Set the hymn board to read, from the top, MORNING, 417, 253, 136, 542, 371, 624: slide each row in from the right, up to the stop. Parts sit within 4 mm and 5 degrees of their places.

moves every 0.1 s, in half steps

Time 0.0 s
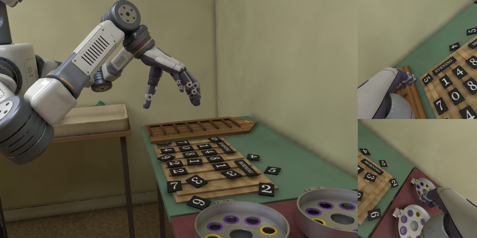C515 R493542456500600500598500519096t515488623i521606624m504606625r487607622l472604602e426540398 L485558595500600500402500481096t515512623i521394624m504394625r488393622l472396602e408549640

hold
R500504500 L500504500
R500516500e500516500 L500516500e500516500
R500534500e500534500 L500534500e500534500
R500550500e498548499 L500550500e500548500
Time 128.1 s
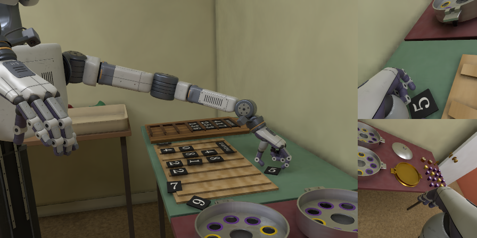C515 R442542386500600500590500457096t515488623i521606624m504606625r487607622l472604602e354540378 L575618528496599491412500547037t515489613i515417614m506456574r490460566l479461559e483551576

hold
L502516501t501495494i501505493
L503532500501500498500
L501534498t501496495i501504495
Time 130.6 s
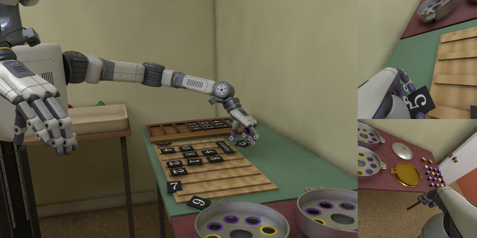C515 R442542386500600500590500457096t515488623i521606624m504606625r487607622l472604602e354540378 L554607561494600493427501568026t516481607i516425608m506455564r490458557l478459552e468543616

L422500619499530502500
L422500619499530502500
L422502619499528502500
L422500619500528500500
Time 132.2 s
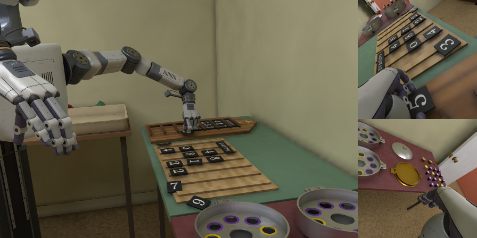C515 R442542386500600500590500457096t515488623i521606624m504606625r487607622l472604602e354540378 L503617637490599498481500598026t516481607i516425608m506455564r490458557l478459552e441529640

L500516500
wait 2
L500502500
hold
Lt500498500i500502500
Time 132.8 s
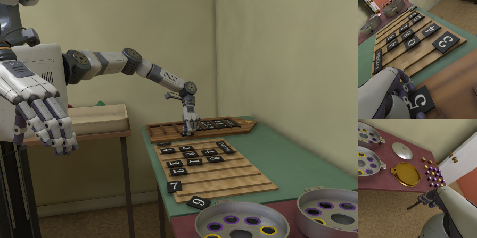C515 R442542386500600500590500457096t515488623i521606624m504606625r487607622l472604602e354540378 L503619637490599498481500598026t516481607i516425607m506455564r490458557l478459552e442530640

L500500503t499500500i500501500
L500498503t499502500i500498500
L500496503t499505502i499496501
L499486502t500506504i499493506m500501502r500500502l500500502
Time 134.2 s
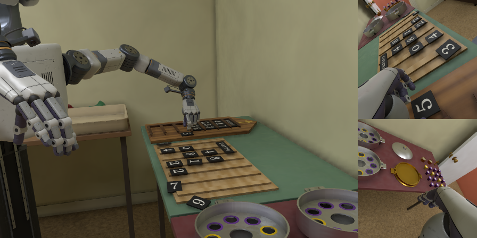C515 R442542386500600500590500457096t515488623i521606624m504606625r487607622l472604602e354540378 L503611637490599498481500598036t515489612i515418613m506456574r490460566l478461559e439526641

Lt501508509i499489510
Lt500516512i500481511
Lt500519508i501482506
Lt500515502i502492502
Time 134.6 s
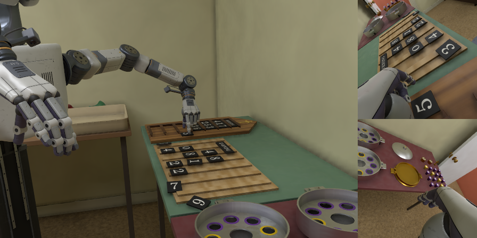C515 R442542386500600500590500457096t515488623i521606624m504606625r487607622l472604602e354540378 L503611637490599498481500598066t516507624i515396624m506456574r490460566l478461559e439526641

Lt500507499i501496499
Lt499503499
hold
hold
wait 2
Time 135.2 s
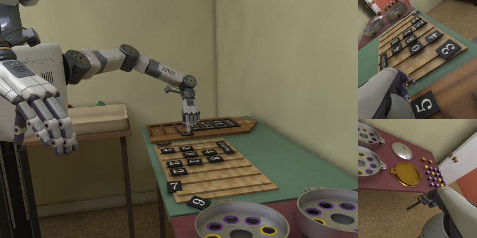C515 R442542386500600500590500457096t515488623i521606624m504606625r487607622l472604602e354540378 L503611637490599498481500598070t515512623i516398625m506456574r490460566l478461559e439526641

L501498498503500500500t500492501i499504500
L501496498504500501500t500483501i499511500
L502494497507500501500
L502496497507500501500t500487500i500506499
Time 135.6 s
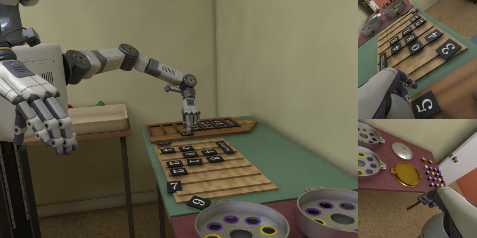C515 R442542386500600500590500457096t515488623i521606624m504606625r487607622l472604602e354540378 L503610637489599502481496598048t515496624i515410626m506456574r490460566l478461559e439526641

L502500497509500502500i500507499
L502506497510500503500t500495500i500505500
L502508494512500501500i500505500
L502510494512500501500t500495500i500503500
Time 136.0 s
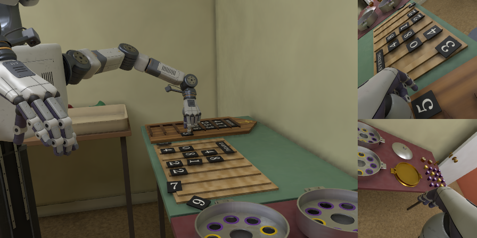C515 R442542386500600500590500457096t515488623i521606624m504606625r487607622l472604602e354540378 L504611636488599509481489598039t515490624i515416625m506456574r490460566l478461559e439525641

L500508497t500500501i500501500
L501508498t500501500
L500508500502500501500
L500508503
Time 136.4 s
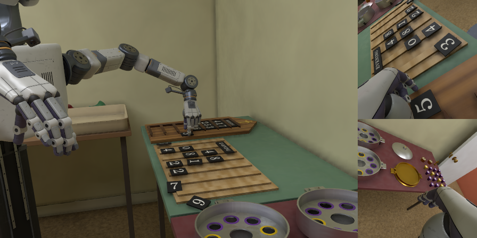C515 R442542386500600500590500457096t515488623i521606624m504606625r487607622l472604602e354540378 L504613636487599511481486597039t515490624i515416625m506456574r490460566l478461559e439525641

L497504513
L494502531
L488500557
L485500577
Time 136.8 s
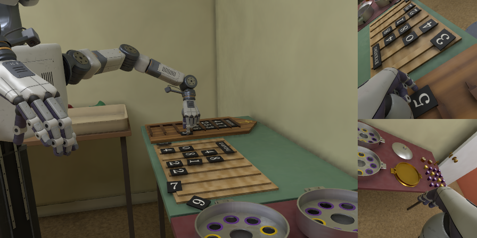C515 R442542386500600500590500457096t515488623i521606624m504606625r487607622l472604602e354540378 L502613644487599511481486597039t515490624i515416625m506456574r490460566l478461559e439526641

L483500586
L483500583
L487500569
L490500548
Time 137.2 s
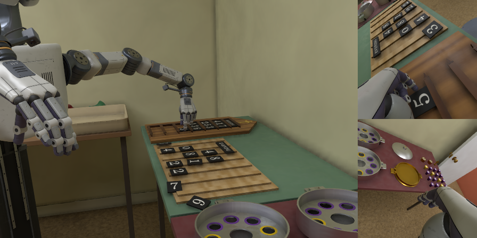C515 R442542386500600500590500457096t515488623i521606624m504606625r487607622l472604602e354540378 L499613659487599511481487597039t515490624i515416625m506456574r490460566l478461559e442530640

L495500526
L497500510
hold
hold
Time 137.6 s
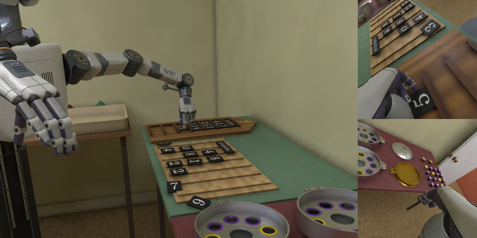C515 R442542386500600500590500457096t515488623i521606624m504606625r487607622l472604602e354540378 L499613661487599511481486597039t515490624i515416625m506456574r490460566l478461559e443532639

L500488487
L499476472
L493468438497500500500
L486470408e449444523
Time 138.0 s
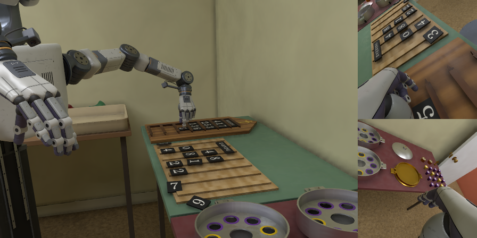C515 R442542386500600500590500457096t515488623i521606624m504606625r487607622l472604602e354540378 L498609653487599511481487597039t515490624i515416625m506456574r490460566l478461559e439526641

L477480383494498501500e446448521
L473492372492498501500e455454513
L470498367490498503500e469460507
L471500365e476470504
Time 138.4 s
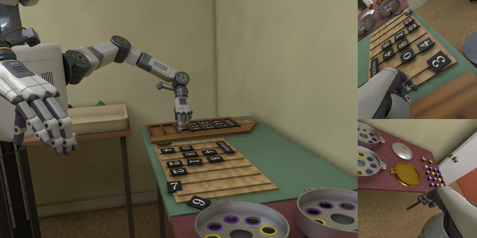C515 R442542386500600500590500457096t515488623i521606624m504606625r487607622l472604602e354540378 L493607628486599507480491597039t515490624i515416625m506456574r490460566l478461559e430516644

L471500365493498502500e482484504
L471500363490498503500e492490501
L471500365490498503500e497496500
L472502371492500501500
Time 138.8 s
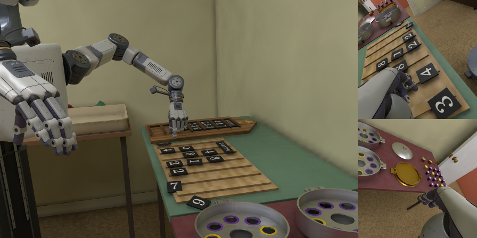C515 R442542386500600500590500457096t515488623i521606624m504606625r487607622l472604602e354540378 L487607601484599502479495598039t515490624i515416625m506456574r490460566l478461559e428514644

L475510383492500501500
L477518400
L485524435
L493524464497500500500
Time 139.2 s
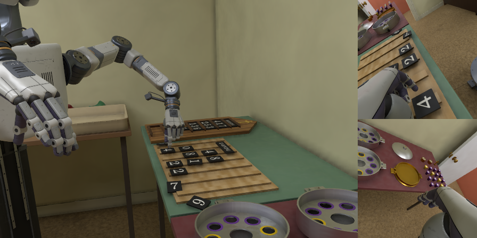C515 R442542386500600500590500457096t515488623i521606624m504606625r487607622l472604602e354540378 L483611584484599499479497598039t515490624i515416625m506456574r490460566l478461559e431517644

L498518486
hold
hold
hold
L500516500t500495500i500505500
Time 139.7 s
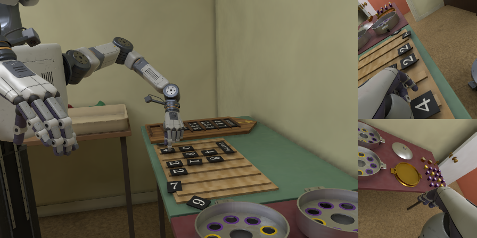C515 R442542386500600500590500457096t515488623i521606624m504606625r487607622l472604602e354540378 L483612582484599498479498598039t515490624i515416625m506456574r490460566l478461559e433518643

L500530500501498498500
L500526500t500495500i500505500
L502510501501500498500t500496500i500505500
Lt500497500i500505500
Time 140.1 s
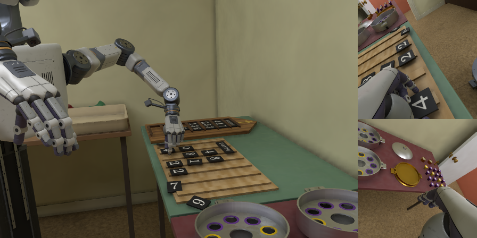C515 R442542386500600500590500457096t515488623i521606624m504606625r487607622l472604602e354540378 L483616583484599498478498598031t515485624i515422625m506456574r490460566l478461559e434520643

Lt500497500i500505500
Lt500496500i500505500
L500498500t500497500i500503500
L502484504t501493499i501507499m500500497r500500497l501499498
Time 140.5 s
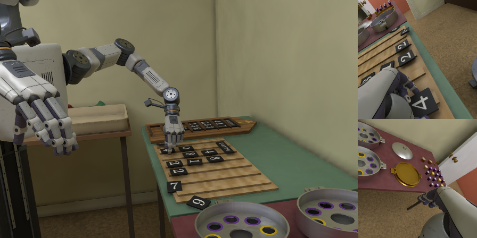C515 R442542386500600500590500457096t515488623i521606624m504606625r487607622l472604602e354540378 L483616583484599499479498598028t515483624i515425626m506456574r490460566l478461559e434520643

L506468512
L516456541t500492499i501509499m500500497r500500497l501500497
L527456572m500500497r500500497l500500498
L540470605499500502500m500500497r500500497l500500498
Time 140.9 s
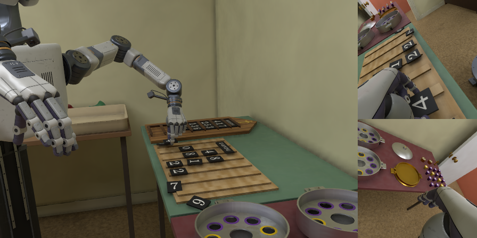C515 R442542386500600500590500457096t515488623i521606624m504606625r487607622l472604602e354540378 L487608592485599499478498598027t515483624i515426626m506456570r490460562l479460556e431516644

L548486624498502503500m500500497r500500497l500500498
L551498632
L551500632497502500500t501492499m500500497r500499498l500499498
L548504630
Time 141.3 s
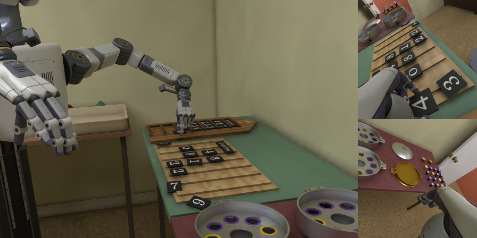C515 R442542386500600500590500457096t515488623i521606624m504606625r487607622l472604602e354540378 L497607618484599496480500598027t515483624i515426626m506456566r490459559l479460554e433519643

L546510620
L537524595502502501500m500499499r499499499l500499499
L527536567
L513538535
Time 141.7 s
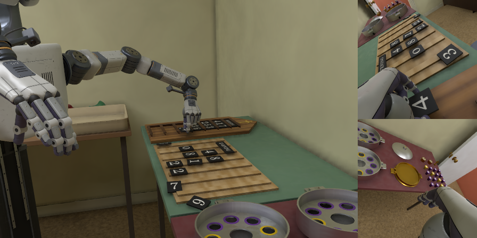C515 R442542386500600500590500457096t515488623i521606624m504606625r487607622l472604602e354540378 L503612636483599496480500598027t515483624i515426626m506455565r490458558l478459553e441529640

L505530517502500501500
L500516503
L500506500
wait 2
L502500501t500496500i500504500
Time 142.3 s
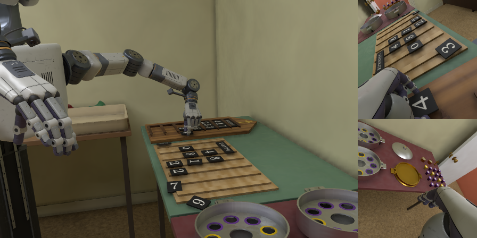C515 R442542386500600500590500457096t515488623i521606624m504606625r487607622l472604602e354540378 L504615637483598497480500598027t515483624i515426626m506455565r490458558l478459553e444532639

L502500504t499500500i500500501
L502498504t500502500i500498500
L499498507503500500500t500504500i500496500
L498496516512500501500t500508500i500490499m500501502r500500502l500500501
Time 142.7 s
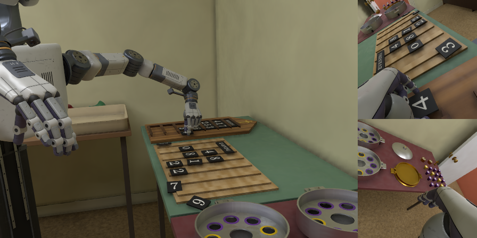C515 R442542386500600500590500457096t515488623i521606624m504606625r487607622l472604602e354540378 L504614638483598497481499598031t515485624i515424626m506455565r490458558l478459553e444532638

L493494528522500504500t500506500i500492499m500501505r500501504l500500503
L490492548520500503500t500502500i500496499m500500506l501502505
L485494567513500503500m500500506r500500504l501502504
L483498580506500502500i500501500m500500504r500499503l500500502
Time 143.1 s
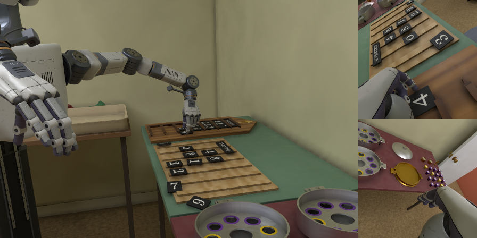C515 R442542386500600500590500457096t515488623i521606624m504606625r487607622l472604602e354540378 L502613647481598509481487597039t515490624i515416625m506456571r490459562l479460557e443531639

L483502580r500500502l500500502
L488502567m500500502r500500502
L491502547
L494502523r500501501l501501501
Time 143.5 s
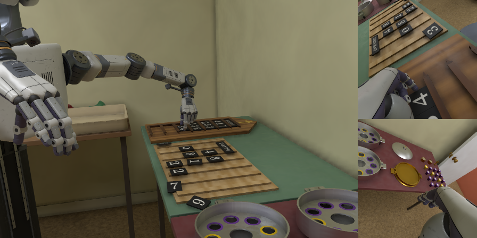C515 R442542386500600500590500457096t515488623i521606624m504606625r487607622l472604602e354540378 L499613660480598509481487597038t515490624i515416625m506456574r490459565l478460559e447536636

L498500509r500501501
Li500502500
Li501502500
hold
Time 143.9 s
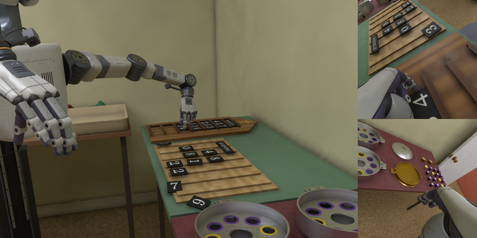C515 R442542386500600500590500457096t515488623i521606624m504606625r487607622l472604602e354540378 L499613661480598510481486597038t515490624i515418625m506456574r490460566l479461560e447537636

hold
hold
L500488490
L501476473i499500500
L499468440498500499500
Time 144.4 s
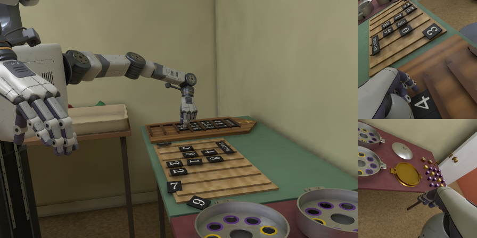C515 R442542386500600500590500457096t515488623i521606624m504606625r487607622l472604602e354540378 L499611659480597510481486597037t515490624i515418625m506456574r490460566l479461560e445534638

L496470411
L492480387496500499500
L491490376496498499500
L489498369493498499500
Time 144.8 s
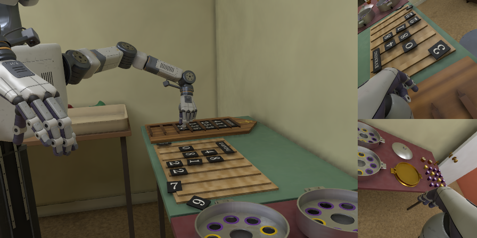C515 R442542386500600500590500457096t515488623i521606624m504606625r487607622l472604602e354540378 L498607639481598508481488597037t515490624i515418625m506456574r490460566l479461560e436522642

L489500369
L490502367494500498500
L489500365494500498500
L489500369493500499500
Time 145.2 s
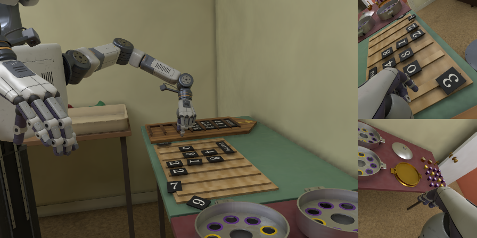C515 R442542386500600500590500457096t515488623i521606624m504606625r487607622l472604602e354540378 L496607612482598505480491598037t515490624i515418625m506456574r490460566l479461560e433519643

L489500369
L489502369496500499500
L490500370494500498500
L490500370494500498500
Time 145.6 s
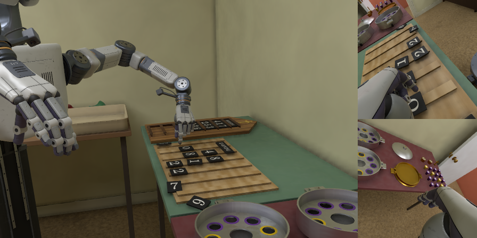C515 R442542386500600500590500457096t515488623i521606624m504606625r487607622l472604602e354540378 L494607586482598502480494598037t515490624i515418625m506456574r490460566l479461560e436522642

L490500367493500499500
L490500370
L490502373496500499500
L490510383496500499500
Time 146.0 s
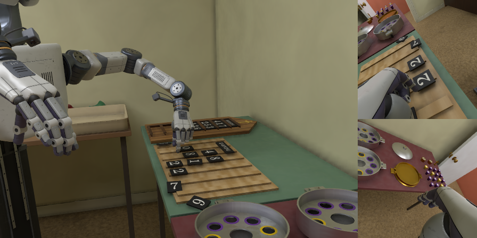C515 R442542386500600500590500457096t515488623i521606624m504606625r487607622l472604602e354540378 L492607560482598499480497598037t515490624i515418625m506456574r490460566l479461560e444531638

L491518404496500499500e539544472
L494524437e531530476
L497524465
hold
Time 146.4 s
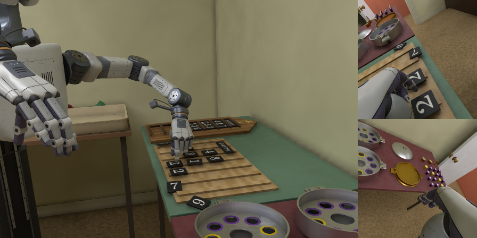C515 R442542386500600500590500457096t515488623i521606624m504606625r487607622l472604602e354540378 L491611546483598498480499598037t515490624i515418625m506456574r490460566l479461560e451538633

L500506497
hold
hold
L500516500498500499500t500495500i500505500
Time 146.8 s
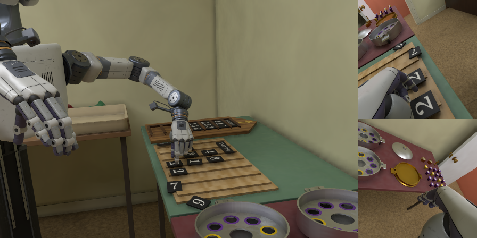C515 R442542386500600500590500457096t515488623i521606624m504606625r487607622l472604602e354540378 L491612545483598497480499598037t515489624i515418625m506456574r490460566l479461560e451539633

L500530500500500497500
L499528502i500505500
Lt500496500i500505500
Lt500496500i500505500
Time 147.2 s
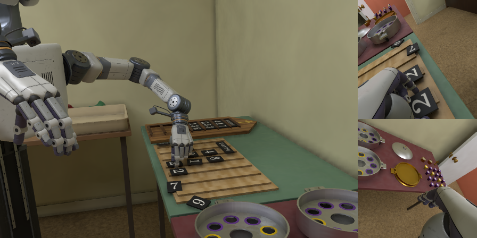C515 R442542386500600500590500457096t515488623i521606624m504606625r487607622l472604602e354540378 L490616545484599497480500598029t515484624i515424625m506456574r490460566l479461560e451540633

Lt500496500i500505500
Lt501498500i501502500
L500498500t501494499i501506499m500500497r500500498l500499498
L500486503t501493499i501507499r500500497l501500497
L503470510t500492499i500508499m500500497r500500497
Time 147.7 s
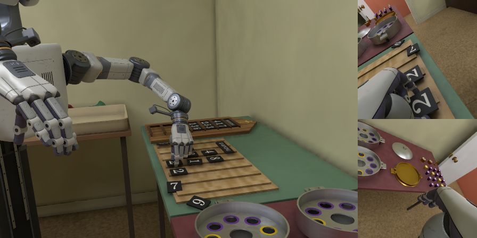C515 R442542386500600500590500457096t515488623i521606624m504606625r487607622l472604602e354540378 L491615546484599497480500598027t515483624i515426625m506456572r490460564l479461558e451540633

L507456536m500500497r500500497l501500497
L511454567i501508499m500500497r500500497
L515466601m500500497l500500498
L516484622m500500497r500499497l500500498
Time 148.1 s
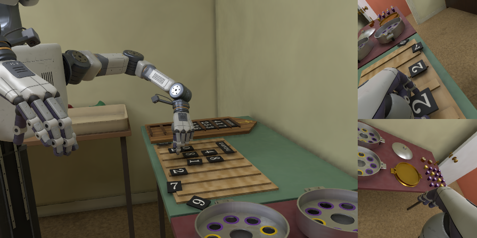C515 R442542386500600500590500457096t515488623i521606624m504606625r487607622l472604602e354540378 L493607561484599497480500598027t515483624i515426625m506456568r490460560l479461555e445532638

L519496632499500502500
L519500632m500500497l500499498
L520500633
L520500633m500499498r500499499l500499499
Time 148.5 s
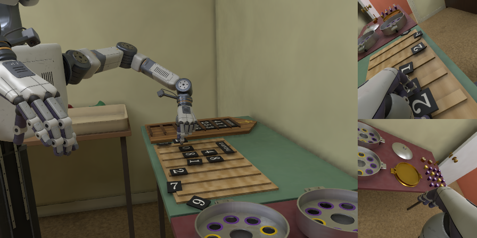C515 R442542386500600500590500457096t515488623i521606624m504606625r487607622l472604602e354540378 L497607587484599496480500598027t515483624i515426625m506456565r490459558l479460553e437523642

L520500633
L520502633
L519502634
L519502632
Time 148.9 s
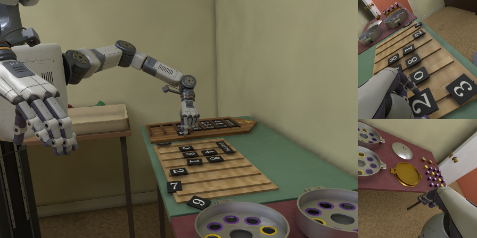C515 R442542386500600500590500457096t515488623i521606624m504606625r487607622l472604602e354540378 L501607613484599496480501598027t515483624i515426625m506455564r490458558l478459552e436522642

L518506626
L516512612
L513526587
L509536560502500501500
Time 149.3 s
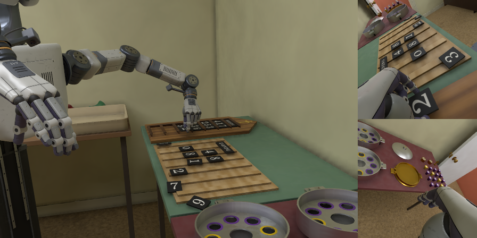C515 R442542386500600500590500457096t515488623i521606624m504606625r487607622l472604602e354540378 L503610634484599496480501598027t515483624i515426625m506455564r490458558l478459552e440527641

L504536531
L502528514
L500516503
hold
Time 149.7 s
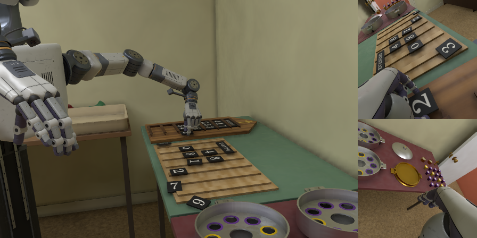C515 R442542386500600500590500457096t515488623i521606624m504606625r487607622l472604602e354540378 L504615637483599497480500598027t515483624i515426625m506455564r490458558l478459552e443532639

hold
hold
L502500501t501494499i500506499
L502500504500498500500t500498500i500502500
L501500506t500501500i500499500
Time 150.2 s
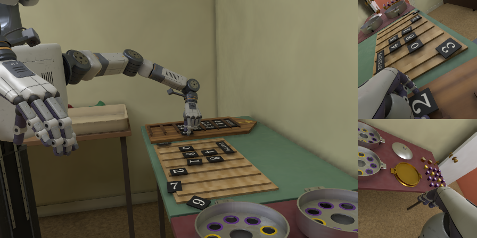C515 R442542386500600500590500457096t515488623i521606624m504606625r487607622l472604602e354540378 L504615637483599497480500598028t515483624i515426625m506455564r490458558l478459552e443532639

L499498507502498501500t500503500i501497500
L495494519512500501500t500505500i500495500
L494492533522502504500t500507500i500492500m500501504r500500502l500500502
L488492554522502504500t500504500i500494500m500501507
